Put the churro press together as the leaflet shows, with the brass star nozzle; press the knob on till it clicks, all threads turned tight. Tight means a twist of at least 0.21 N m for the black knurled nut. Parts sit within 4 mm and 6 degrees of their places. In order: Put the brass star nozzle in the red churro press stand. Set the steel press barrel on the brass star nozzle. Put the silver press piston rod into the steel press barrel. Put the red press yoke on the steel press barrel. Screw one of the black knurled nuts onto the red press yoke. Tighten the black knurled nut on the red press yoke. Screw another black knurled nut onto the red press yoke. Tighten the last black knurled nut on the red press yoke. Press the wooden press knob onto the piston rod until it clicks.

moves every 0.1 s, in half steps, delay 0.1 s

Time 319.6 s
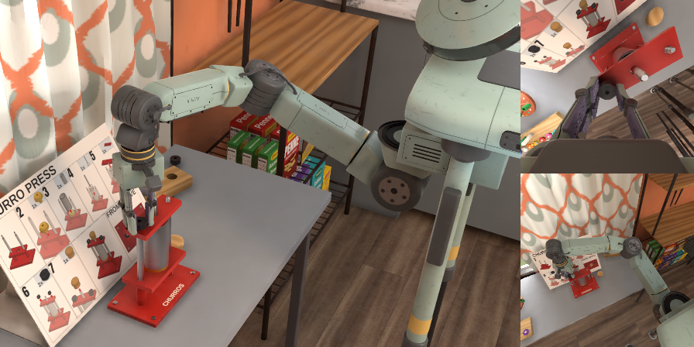C533 R455733554500600500591500541027e512692621

R498500500500620500500
R498500500500618500500e502494498
R498500500500618500500
R498500500500620500500e498504500
R498500500500618500500e496506502
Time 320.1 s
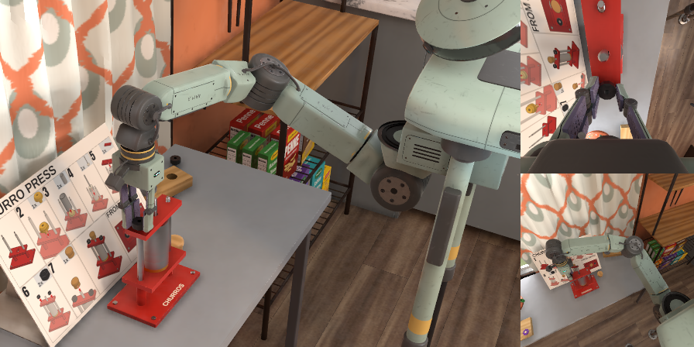C533 R455733553500600500581500442027e513689621

R500500500500618500500
R500500500500618500500e498502500
R500500500500618500500
R500500500500618500500e500500498
R500500500500618500500e498504500
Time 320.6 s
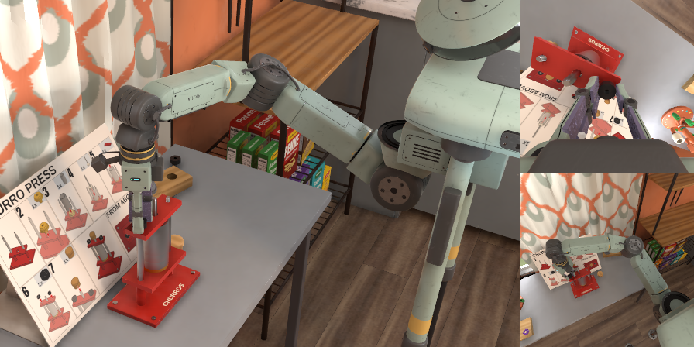C533 R455733553500600500492500400027e513689621

R500500500500620500500
R500500500500618500500e498500500
R500500500500618500500e496504500
R500500500500616500500
R500500500500616500500
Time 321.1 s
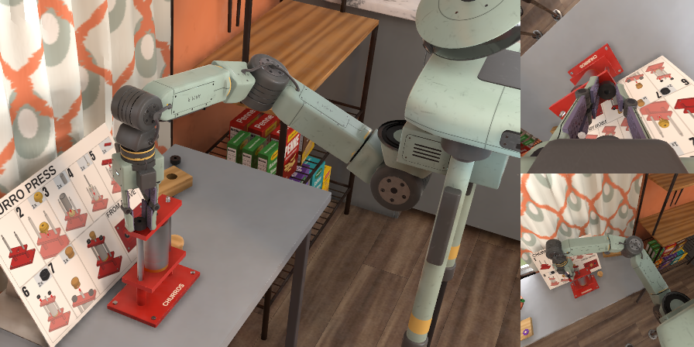C533 R455733553500600500409500458027e513689621

R500500500500614500500
R500500500500596500500
R500500500500570500500
R500500500500536500500
R500500498500514500500
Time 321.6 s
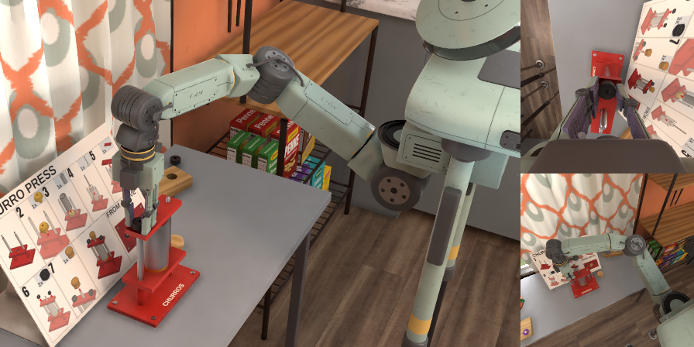C533 R455733554500600500407500536027e515684620

hold
hold
R500500500500478500510
R500500500500452500500
R500500500500420500500
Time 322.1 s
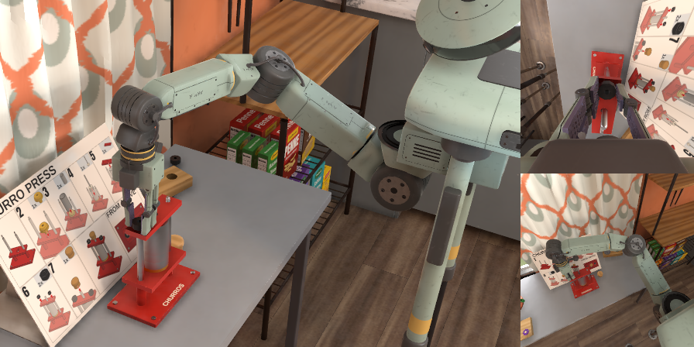C533 R455733553500600500404500529029e516684620

R500500500500400500500
R500500500500388500500
R500500500500386500500
R500500500500386500500
R500500500500388500500
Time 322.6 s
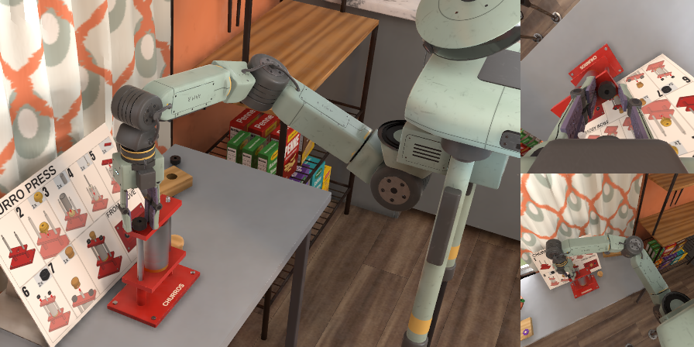C533 R455733553500600500418500443037e513689621

R500500500500388500500e488528501
R500500500500386500500
R500502500500386500500
R500502500500388500500
R500500498500384500500
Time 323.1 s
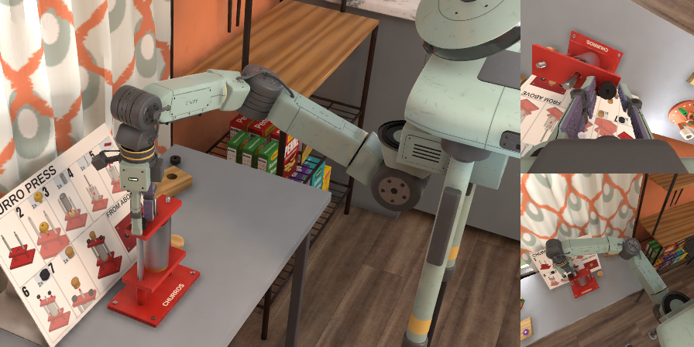C533 R455733553500600500513500401037e510696621

R500500500500386500500
R500500500500386502500
R500500500500386500500
R500500500500386500500e500498500
R500500500500386500500
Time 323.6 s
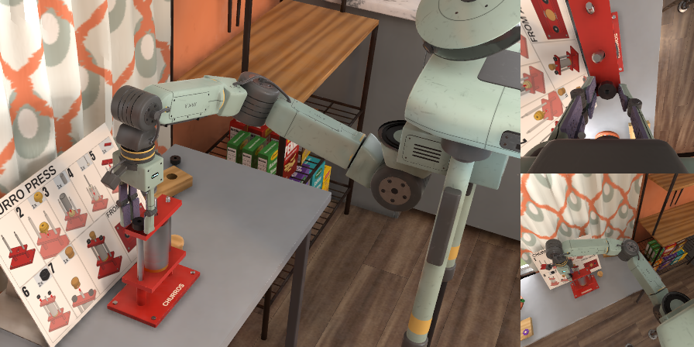C533 R455733553500600500586500448037e509699621

R500500502500386502500
R500502500500386500500
R500500500500388500500e504490500
R500500500500392500500
R500498500500408500500
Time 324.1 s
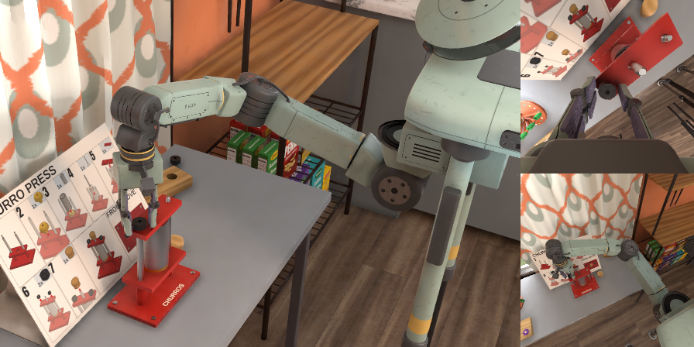C533 R455733553500600500590500544037e509699621

R500500500500436500480
R500500500500484500500
R500500500500532500500
R500500500500574500500
R498500498500600500500
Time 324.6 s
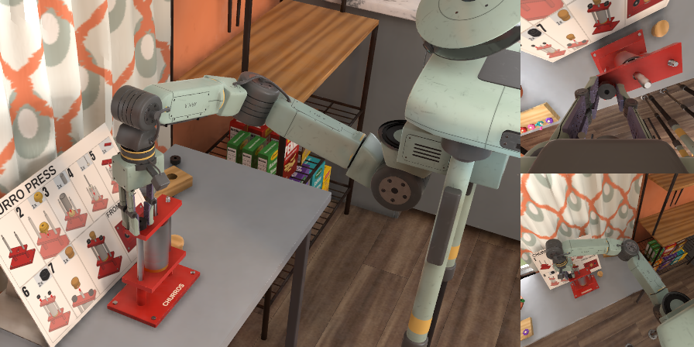C533 R455733554500600500579500561028e509699621

R498500498500614500500
R498500500500616500500
R498500500500616500500
R498500500500614500500
R498500500500616500500
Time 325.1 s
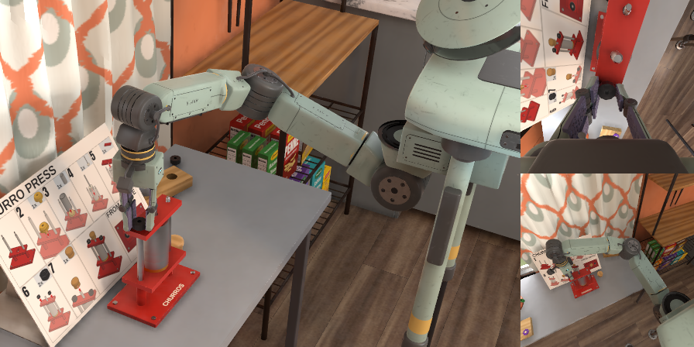C533 R456733553500600500595500469027e511695621

R498500500500618500500
R498500500500616500500
R498500500500616500500
R498500500500614500500e504490497
R498500500500610500500
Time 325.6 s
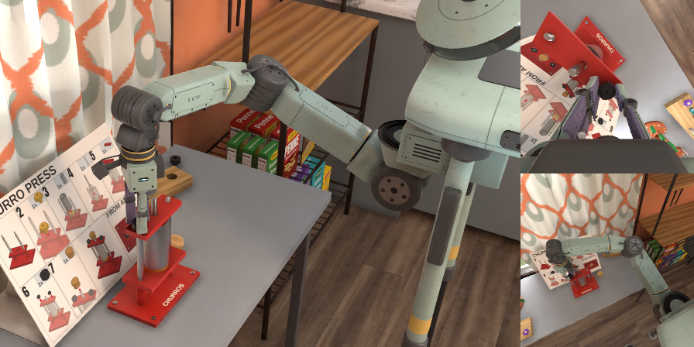C533 R455733553500600500524500403027e513689621

R498500500500592500500
R500500500500568500500e502494500
R500500502500556500500e492512501
R500500502500552500500
R500500500500552500500e498504500
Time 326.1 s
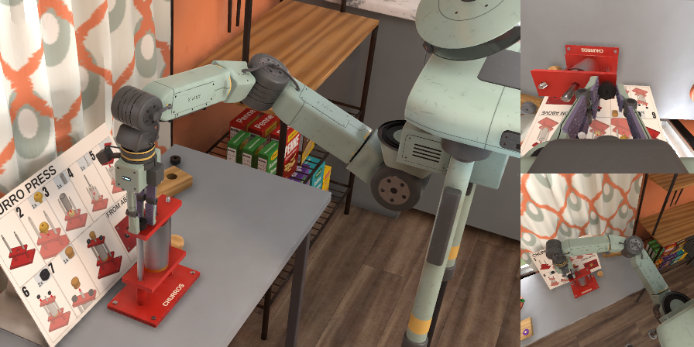C533 R455733553500600500456500410027e513689621

R500500500500548500500
R500500500500530500500
hold
R500500500500504500500
hold
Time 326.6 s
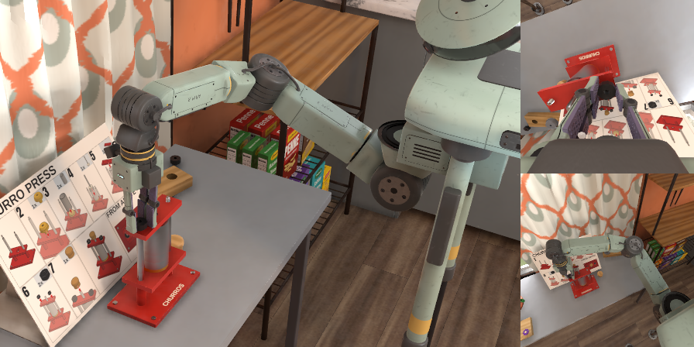C533 R455733553500600500434500425027e513689621

hold
R500500502500518500500
R500500500500534500500
R500500500500542500500e500500500
R500500500500540500500e494514501
